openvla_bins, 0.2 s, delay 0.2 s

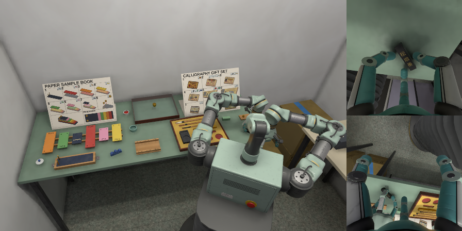R 511 166 1388, -1 74 67, -100 -4 2, 142, tips 0 -82 147, 71 41 147, -71 41 147. L 507 97 1587, -2 74 67, 60 -53 60, 44, tips 0 30 146, 26 -15 147, -26 -15 146. Base. Camera 1159, 1 -74 -67

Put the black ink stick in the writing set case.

128 128 128 128 128 128 255 128 128 128 128 128 128 128 128 128 128 129 128 128 128 128 80 128 128 128 128 128 128 128 128 128 128 128 128
